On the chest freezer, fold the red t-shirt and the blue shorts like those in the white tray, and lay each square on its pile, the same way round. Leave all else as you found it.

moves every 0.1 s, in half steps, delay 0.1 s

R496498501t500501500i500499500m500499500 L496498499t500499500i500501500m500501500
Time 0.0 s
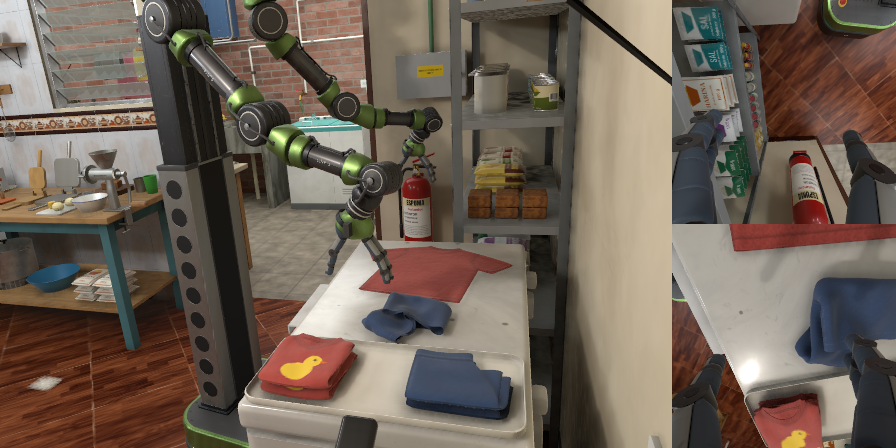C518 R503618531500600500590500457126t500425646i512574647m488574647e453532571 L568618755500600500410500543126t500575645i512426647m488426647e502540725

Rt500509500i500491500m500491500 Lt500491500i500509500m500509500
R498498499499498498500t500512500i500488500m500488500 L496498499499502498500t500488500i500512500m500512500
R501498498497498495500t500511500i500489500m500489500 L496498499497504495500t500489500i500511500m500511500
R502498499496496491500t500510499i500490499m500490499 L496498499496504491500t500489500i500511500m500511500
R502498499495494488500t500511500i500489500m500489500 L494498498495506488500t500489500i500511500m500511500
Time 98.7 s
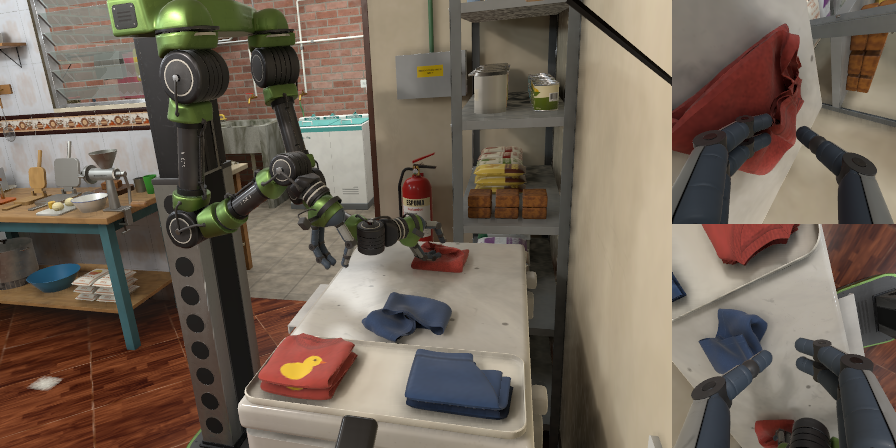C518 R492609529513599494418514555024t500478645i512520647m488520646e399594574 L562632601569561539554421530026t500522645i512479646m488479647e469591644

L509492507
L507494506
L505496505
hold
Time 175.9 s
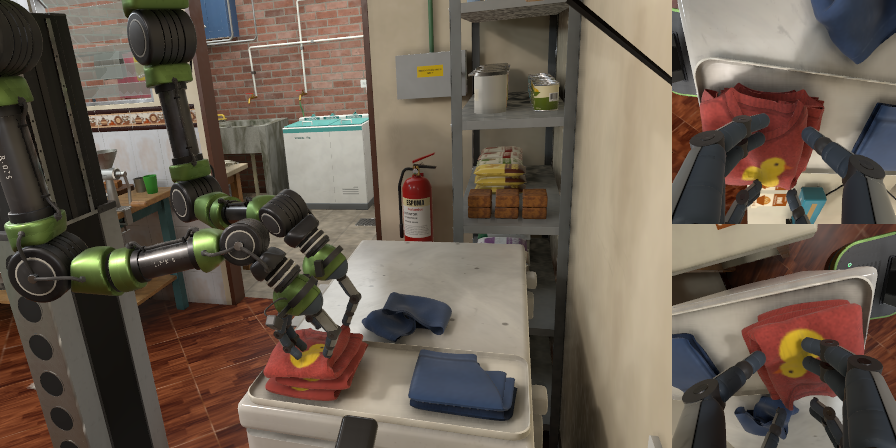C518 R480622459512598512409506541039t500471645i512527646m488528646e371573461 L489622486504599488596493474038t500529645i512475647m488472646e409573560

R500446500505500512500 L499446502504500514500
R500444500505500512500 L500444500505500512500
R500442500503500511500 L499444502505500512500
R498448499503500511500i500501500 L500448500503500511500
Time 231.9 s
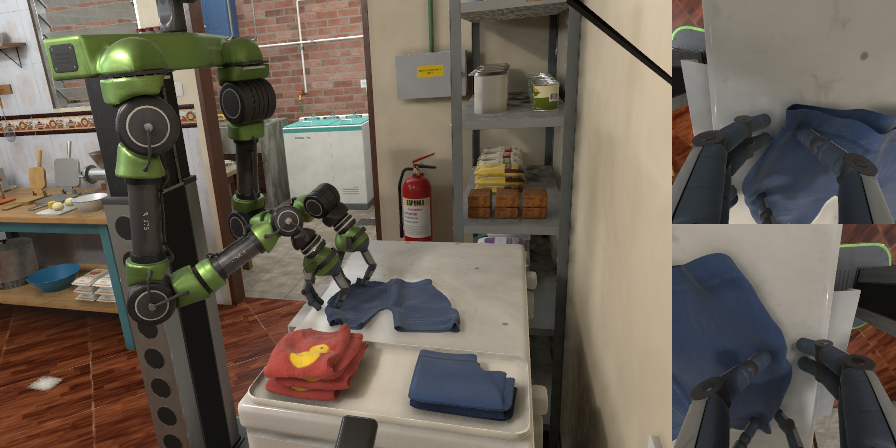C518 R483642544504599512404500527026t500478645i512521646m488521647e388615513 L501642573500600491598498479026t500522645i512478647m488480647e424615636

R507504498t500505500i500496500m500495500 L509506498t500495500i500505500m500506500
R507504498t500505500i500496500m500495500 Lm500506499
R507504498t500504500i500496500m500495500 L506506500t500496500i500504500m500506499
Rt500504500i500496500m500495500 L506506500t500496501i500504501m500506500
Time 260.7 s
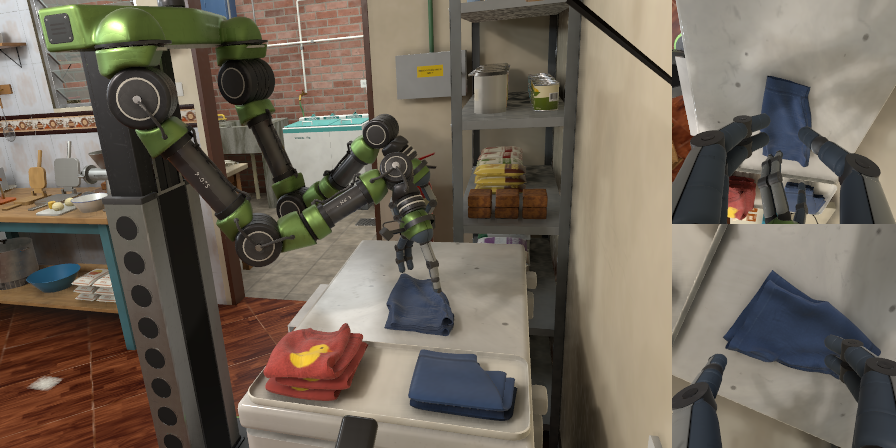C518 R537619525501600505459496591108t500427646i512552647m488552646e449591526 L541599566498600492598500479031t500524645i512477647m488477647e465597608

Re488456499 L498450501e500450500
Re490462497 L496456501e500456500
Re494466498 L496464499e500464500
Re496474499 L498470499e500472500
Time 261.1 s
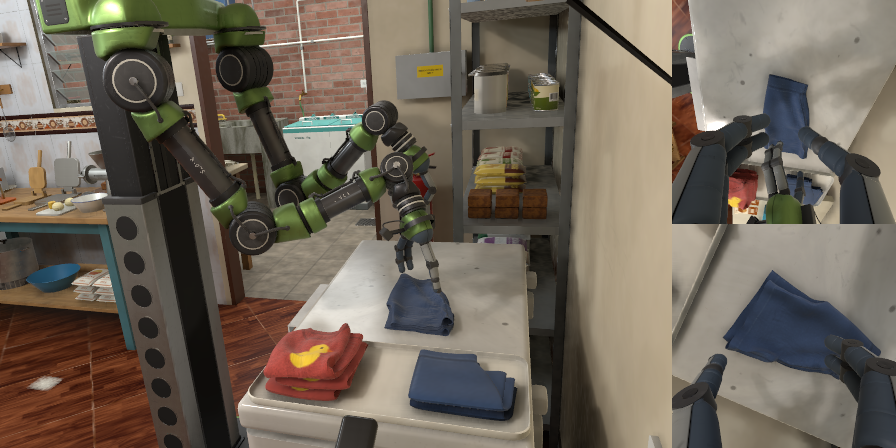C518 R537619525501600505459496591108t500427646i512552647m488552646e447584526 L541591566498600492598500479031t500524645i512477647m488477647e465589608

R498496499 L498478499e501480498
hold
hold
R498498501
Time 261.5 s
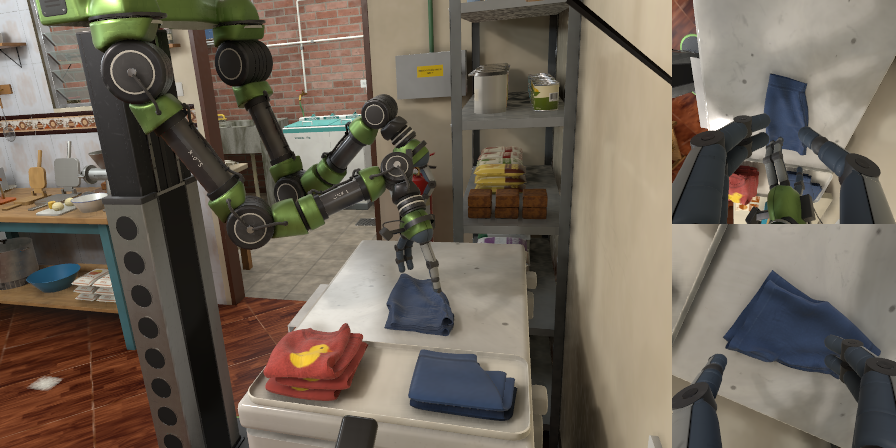C518 R537619525501600505459496591108t500427646i512552647m488552646e446580526 L541588566498600492598500479031t500524645i512477647m488477647e465585608

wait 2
Rt500508499i500493499m500491500 L499498502
R498498501500502500500t500511499i500489499m500487500 L498500506501498498500
R498498501500504500500t500511499i500489499 L501502513
R497498503498506499500t500511500i500488500m500488500 L501504519501496498500
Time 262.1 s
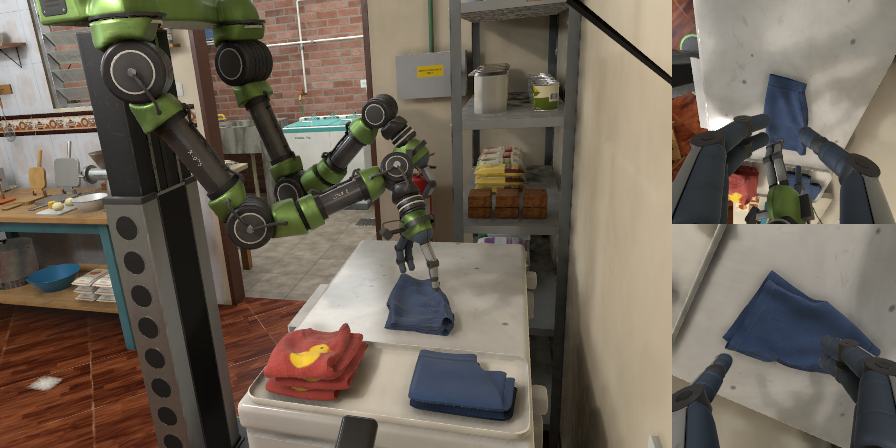C518 R537619526501600505459496591092t500435645i512545646m488544646e446580526 L541588566498600492598500479031t500524645i512477647m488477647e465585608

R496498505498508499500t500513500i500488500m500488500 L505504526498494499500
R497500510499510498500t500513500i500488500m500488500 L507506533498492499500
R497502510499514498500t500512500i500495500m500495500 L507508541498490499500
R497502512499516498500t500512500i500496500m500495500 L509510548499488498500
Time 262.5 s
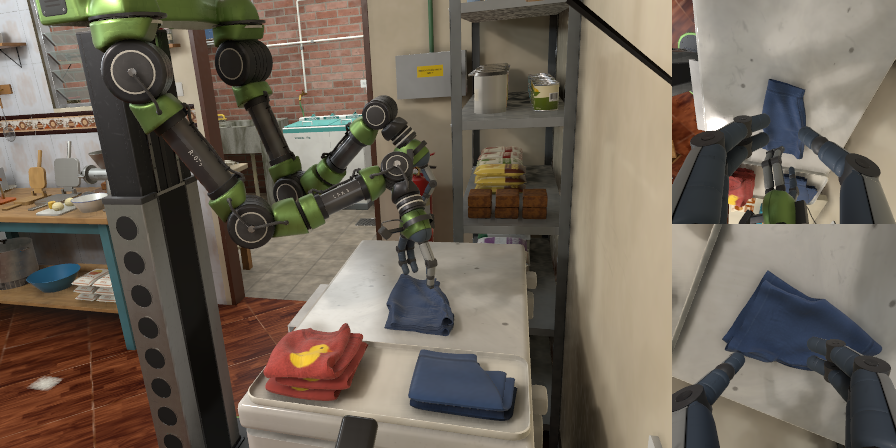C518 R537619527502600504463497593065t500449645i512532646m488531646e446580526 L542589571499600491598500482031t500524645i512477647m488477647e464586610

R497504512498518499500t500512500i500497500 L510512553499488498500
R497504512498518499500t500512500m500498500 L512512555499488498500
R497506512498518499500t500512500 L510512555501486498500
R497506512499520498500t500502500i500498500m500497500 L510512553501486498500
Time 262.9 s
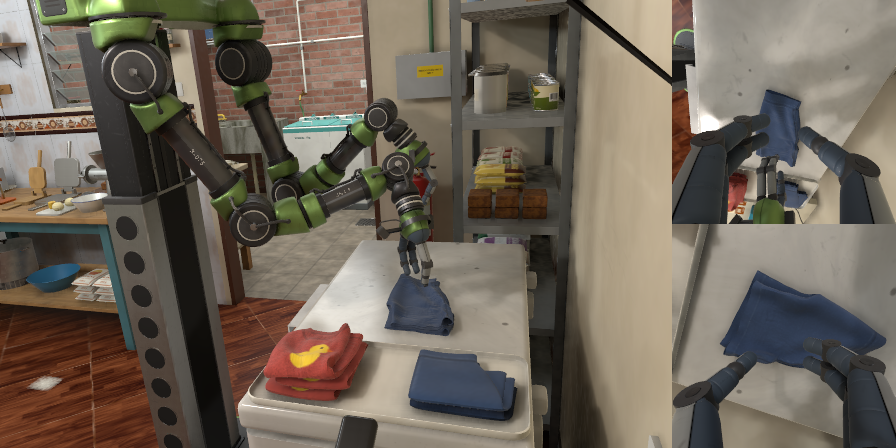C518 R537620528503600503473498596048t500463645i512529646m488528646e447580527 L544591579500599490599498489031t500524645i512477647m488477647e462587613

R495508511499520498500t500510498i500490498m500491498 L509512550501486498500
R495508509499520498500t500502500i500500501m500499500 L510512546499486498500
R495510509498520499500t500511498i500495499m500495499 L509510544499486498500
R497510510498520499500t500501501i500504501m500505501 L507510541499486498500
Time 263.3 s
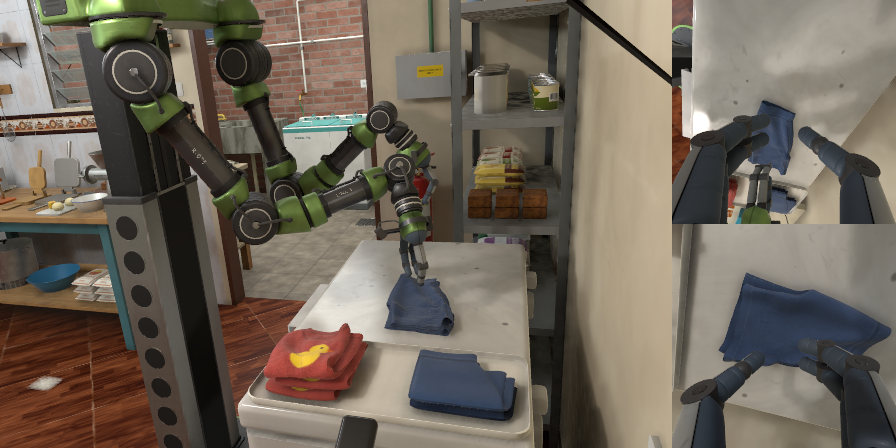C518 R537621530505600502484499599037t500470645i512524646m488524646e448579528 L546593587502599490600498497031t500524645i512477647m488477647e461588616

R497512510498520499500t500500501 L508510540499486496500
R500510508499520498500i500504501 L507510535499486496500
R500512506499522498500 L506510531499486498500
R500512506498522499500 L504508524499486498500
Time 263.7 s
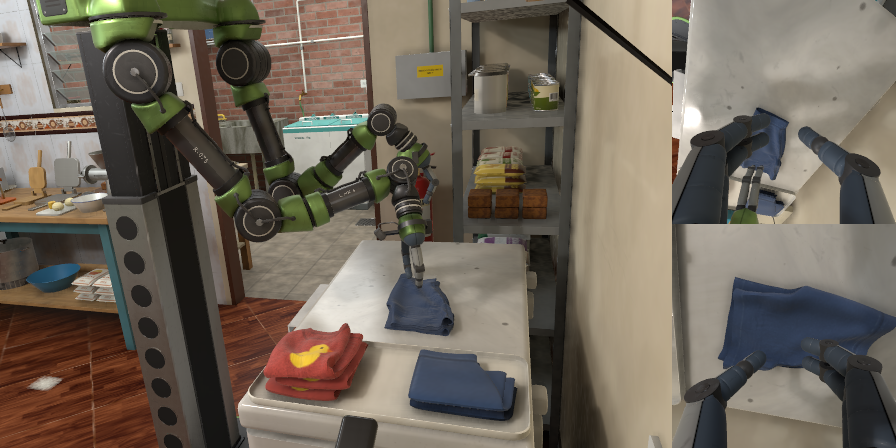C518 R537623532505600500495500600039t500471646i512527647m488527646e449578530 L548595594505599489600496505031t500524645i512477647m488477647e459588618

R500516506500524500500 L502508521
R500518506500524500500 L503508519501494498500
R500520506502524501500 L503508518500496500500
R500522506500524500500 L504508516
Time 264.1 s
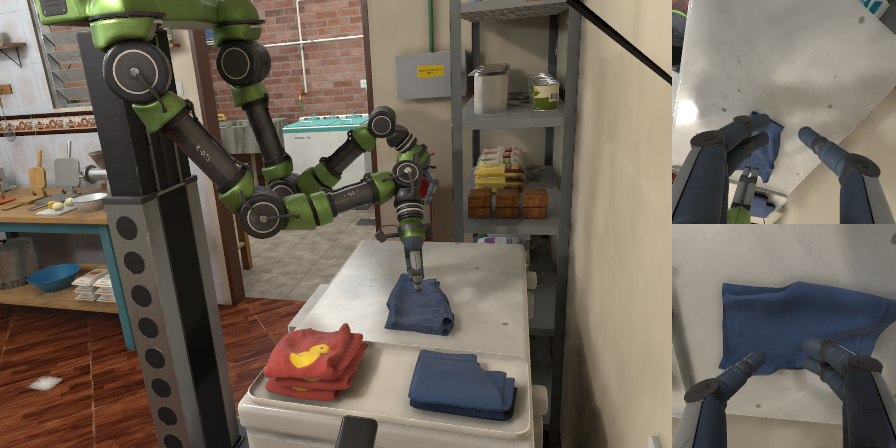C518 R537626533505600499508500600039t500471646i512528647m488528647e451577531 L549597597506599489599495510031t500524645i512477647m488477647e457589619

R498524506500524500500 L502508515
R498524506500524500500 L503508513500498500500
R499524504502524501500 L503506513
R499524504502524501500 L503506513502496501500
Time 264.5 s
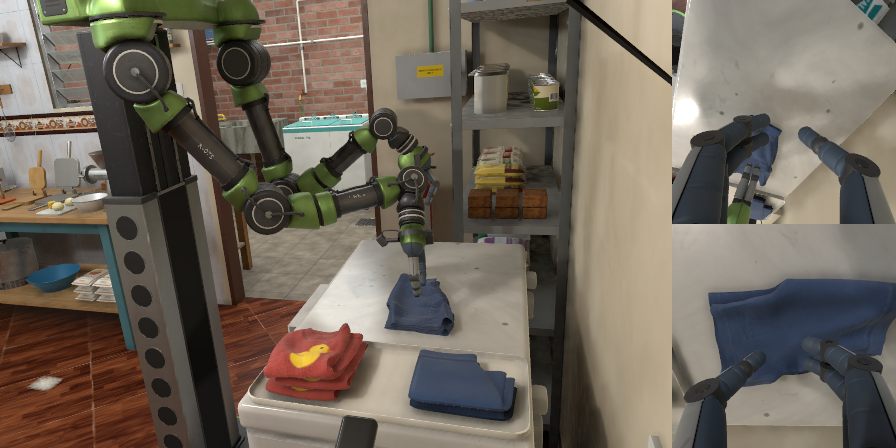C518 R538630534505600499522500598039t500471646i512528647m488528647e454575531 L550598600506599489599495512031t500524645i512477647m488477647e457589619

R498526499500520500500 L501506511
R498524499500514500500 L501506511
R498526499 L500506508500498500500
R498526499 L500504508
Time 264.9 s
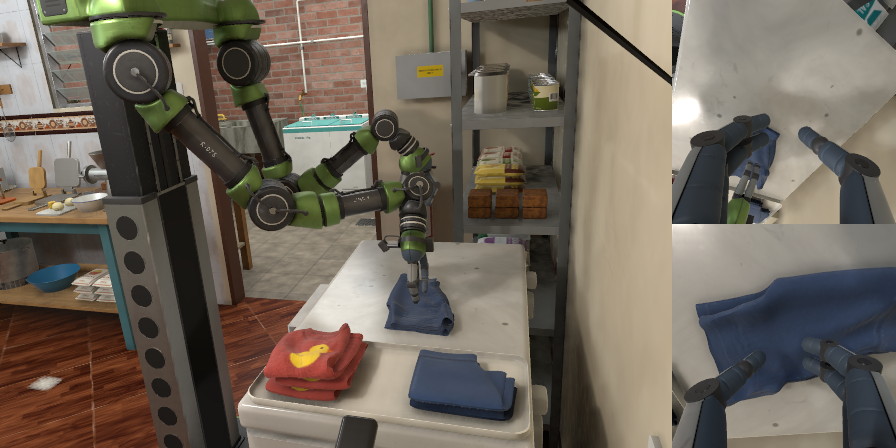C518 R538635534504600498532500595039t500471646i512528647m488528647e457573532 L551599602506599489599496513031t500524645i512477647m488477647e457589620

R496526499 L500504506500498500500
R496524499 L498504506500498500500
R496522499 L499504504
R498520499 L498502501500498500500
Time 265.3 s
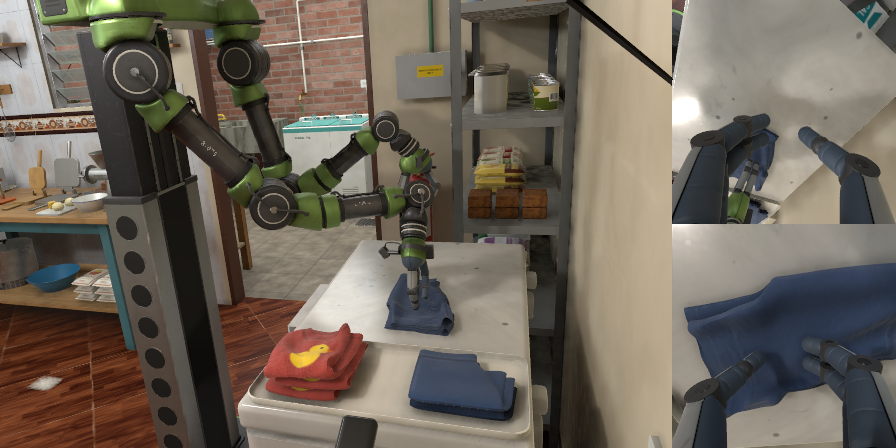C518 R538639534504600498532500595039t500471646i512528647m488528647e457572532 L551600603506599489599496514031t500524645i512477647m488477647e457589620

R498516499 L498502499
R498512499 L498500499
hold
R498506499
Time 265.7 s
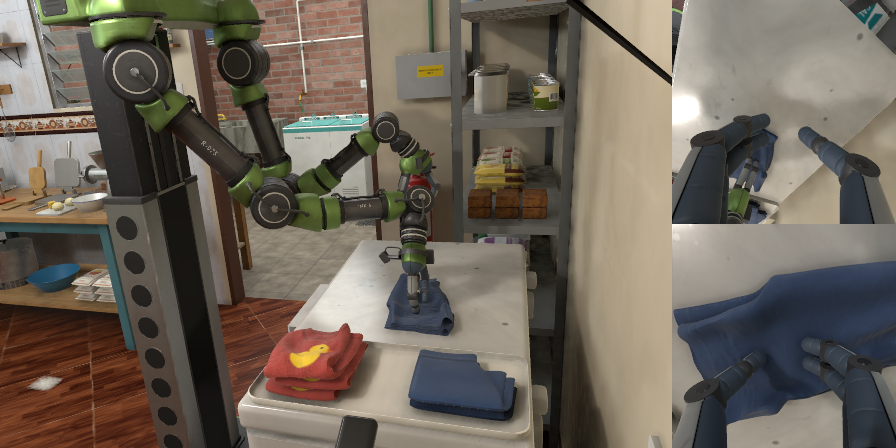C518 R538642534504600498532500595039t500471646i512527646m488528646e458572532 L551601603506599489599496515031t500524645i512477647m488477647e456589620

hold
L498500499
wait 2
R497504497t500505499i500496500m500495500
Rt500505500
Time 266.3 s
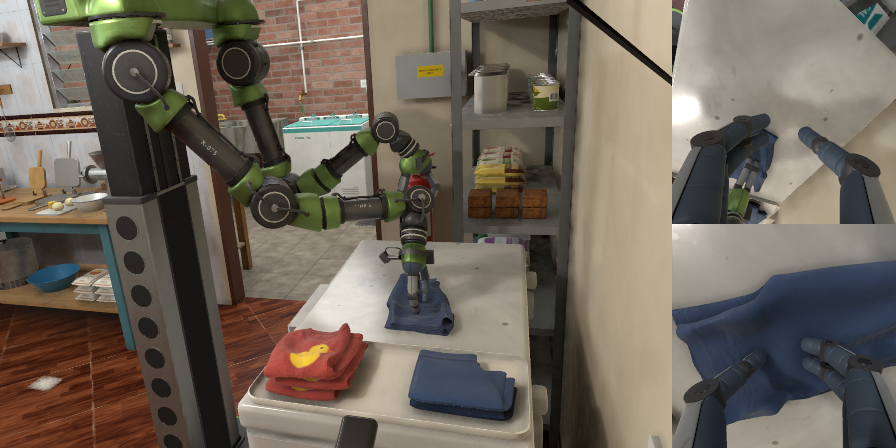C518 R538642534504600499532500595039t500471646i512527646m488528646e458572532 L551601603506599489599496515031t500524645i512477647m488477647e456589620

Rt500505500
Rt500504500i500496500m500495500
Rt500505500i500496500m500495500
Rt500505500
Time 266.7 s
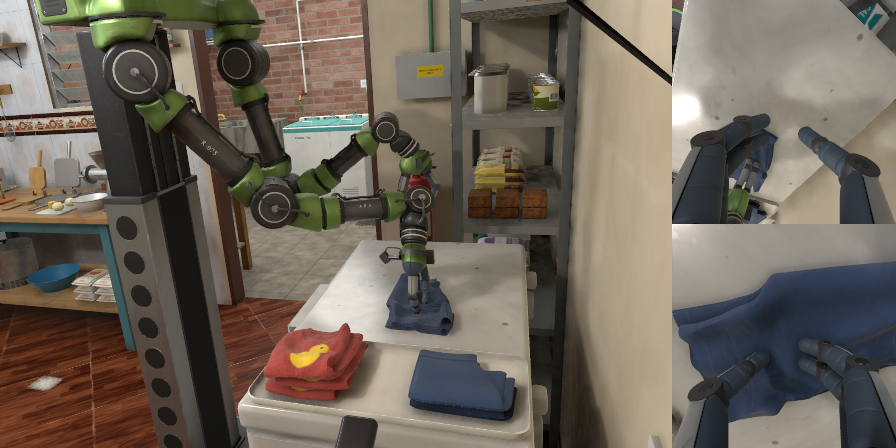C518 R538642534505600499532500595031t500475645i512524646m488523646e458572532 L551601603506599489599496515031t500524645i512477647m488477647e456589620

Rt500505500i500496500m500495500
Rt500505500m500495500
Rt500505500i500496501m500495500
Rt500505500i500496501m500495500
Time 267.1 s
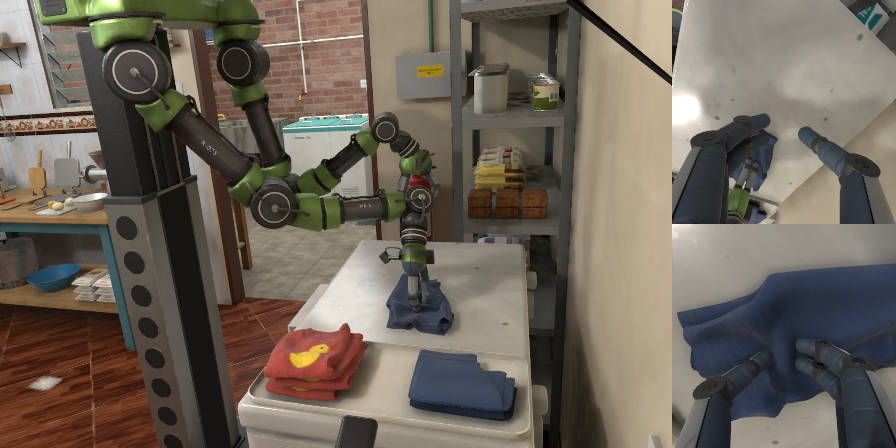C518 R538642534505600498532500595023t500479646i512521646m488519647e458572532 L551601603506599489599496515031t500524645i512477647m488477647e456589620

Rt500505500m500495500
Rt500506500i500495500m500494500
Rt500506500i500495500m500494500
Rt500506500i500495500m500494500
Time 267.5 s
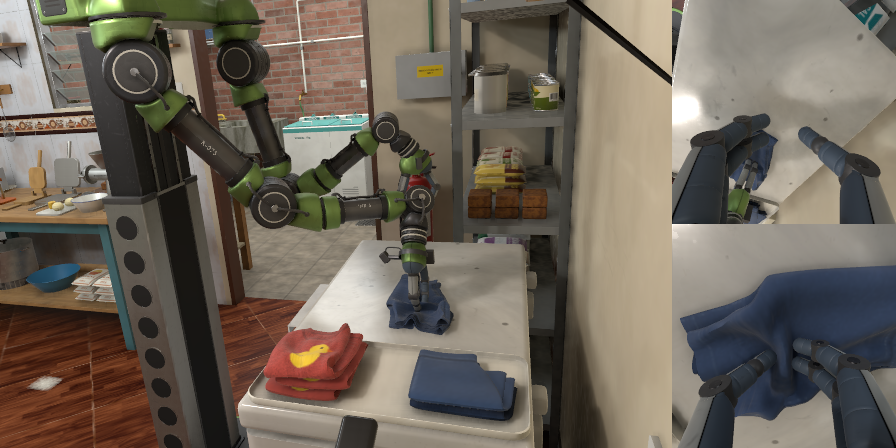C518 R538642534505600499532500595015t500484646i512518647m488515647e458572532 L551601603506599489599496515031t500524645i512477647m488477647e456589620

Rt500506499i500495500m500493499
Rt500501499i500495500m500493499
Ri500494500m500492499
Rm500493499
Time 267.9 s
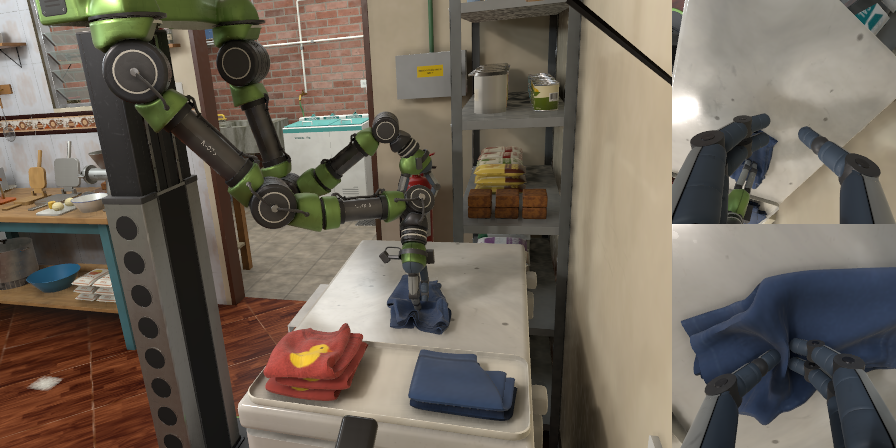C518 R538642534505600499532500595008t500487646i512514647m488511648e458572532 L551601603506599489599496515031t500524645i512477647m488477647e456589620

Ri500494500m500493499
Ri500494500m500497499
Rt500501500i500494500
Rt500504498i500496498m500495498
Rt500510496i500493496m500490496
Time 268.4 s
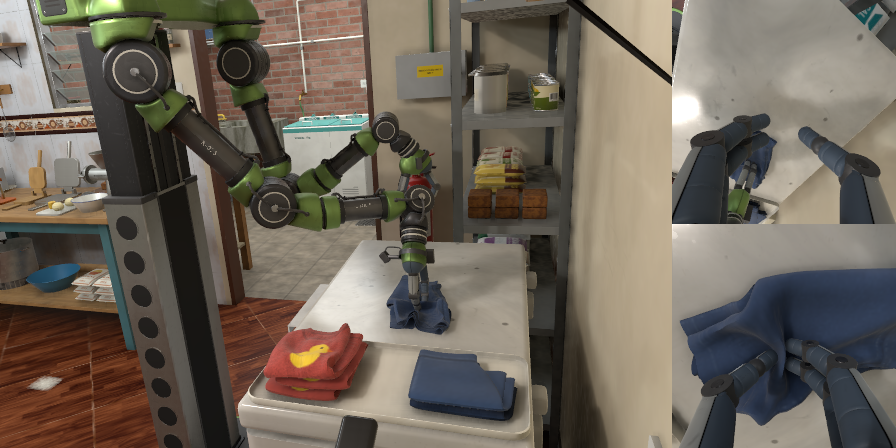C518 R538641535505600499532500595006t500485646i512509648m488508648e458572532 L551601604506599489599496515031t500524645i512477647m488477647e456589620

Rt500516493i500489494m500486494
Rt500517493i500488495m500486494
Rt500516493
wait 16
R496502499
R496498499
R496492499500498500500
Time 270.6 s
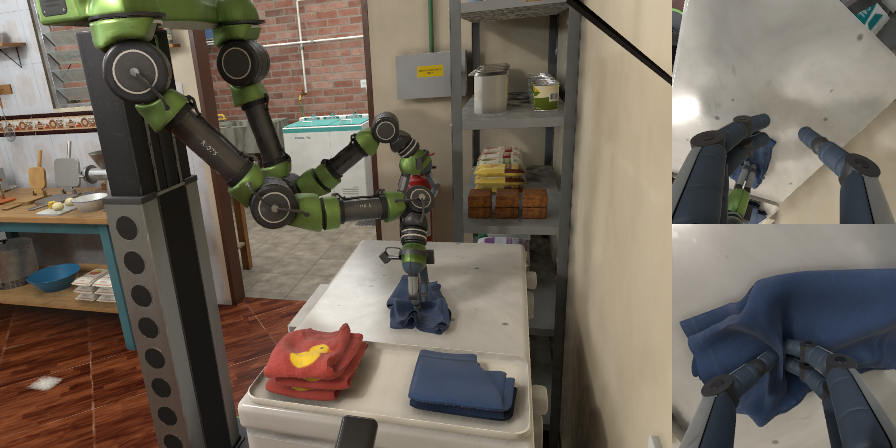C518 R538642534505600498532500595003t500486645i512507646m488506647e458572532 L551601603506599489599496515031t500524645i512477647m488477647e456589620

R496484499499496498500
R496472499
R496464499499494496500
R496456499499494496500
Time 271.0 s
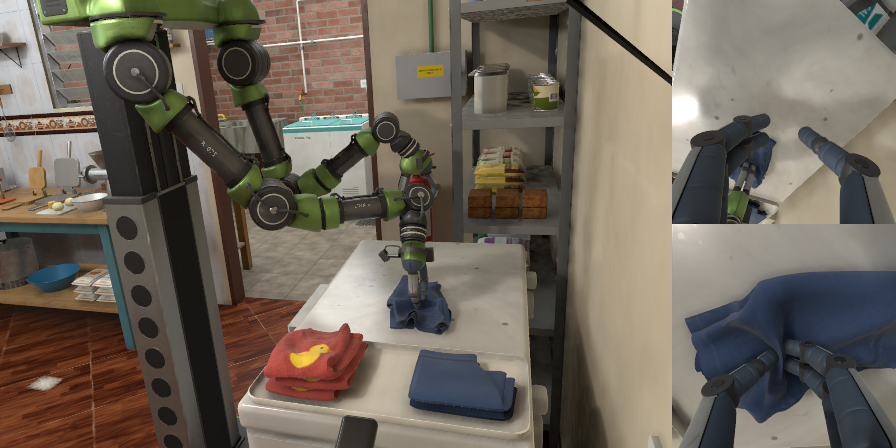C518 R538640534505600498531500595003t500487645i512507646m488506647e457573532 L551601603505599489599496515031t500524645i512477647m488477647e456589620

R498454499498492493500
R501452498498494493500
R501454498498494493500
R499452498497494495500
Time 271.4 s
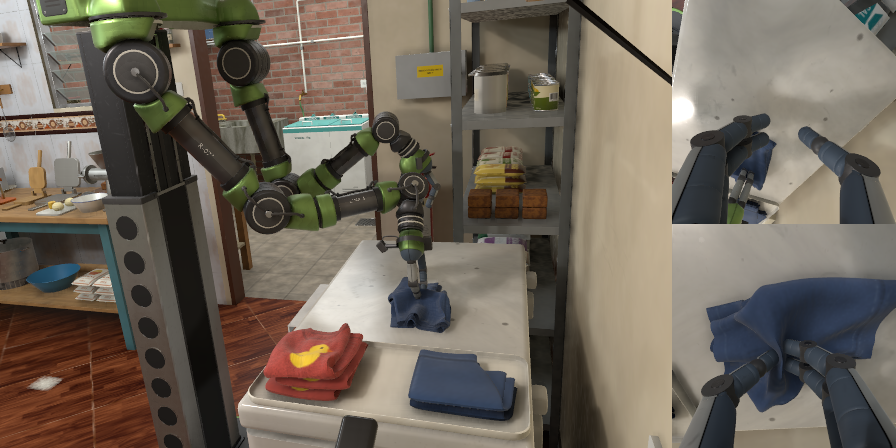C518 R538633534509600498527500596003t500487645i512507646m488506647e454575532 L551601603505599489599496515031t500524645i512477647m488477647e456589620

R499452498499492496500
R499454496502492494500
R502454494506490493500
R503456490508490494500
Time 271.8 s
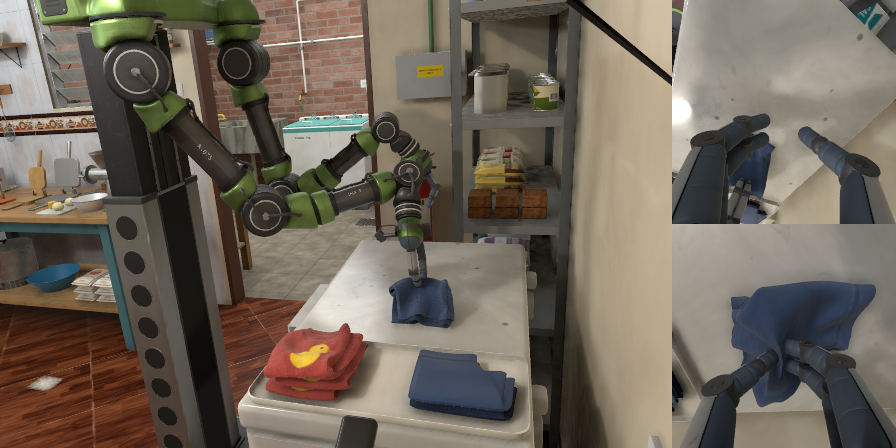C518 R538625534512599497524500597002t500487645i512507646m488506647e452576531 L551601603505599489599496515031t500524645i512477647m488477647e456589620

R506454487510488494500
R509454482510488494500
R511454476510488493500
R514456473510490493500
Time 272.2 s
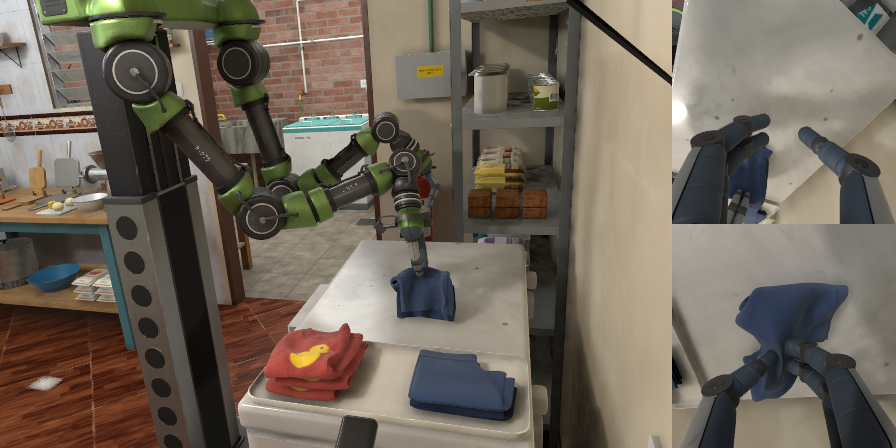C518 R540618532515599503518494598002t500487645i512507646m488506647e451577530 L551601603505599489599496515031t500524645i512477647m488477647e456589620

R514456471510490493500
R517456467510490493500
R517456467510488494500
R518458464510488494500
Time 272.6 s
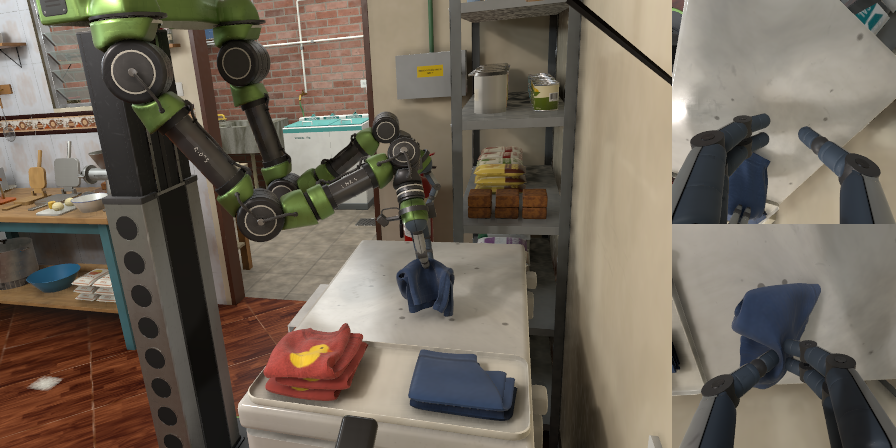C518 R542611528518598510511488599002t500487645i512507646m488506647e451577527 L551601603505599489599496515031t500524645i512477647m488477647e456589620

R520460466510488494500
R517466467508490494500
R513472475507492496500
R508480479
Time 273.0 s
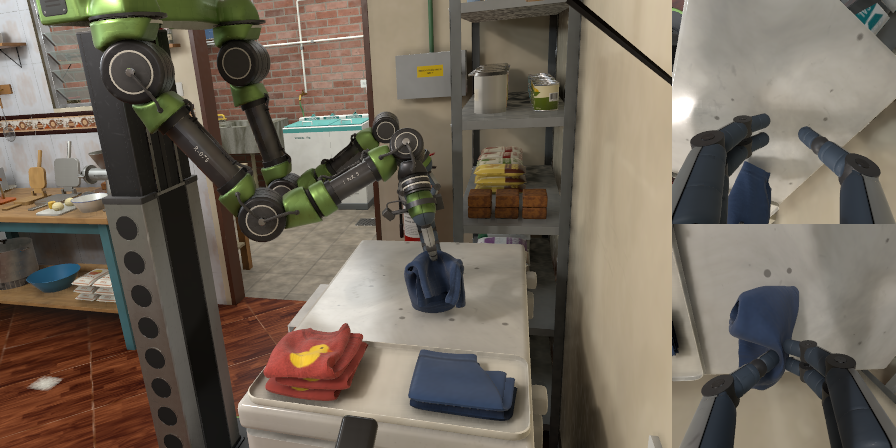C518 R546605523520596516504482598002t500487645i512507646m488506647e454576524 L551601603505599489599496515031t500524645i512477647m488477647e456589620

R506484487503498497500
hold
hold
hold
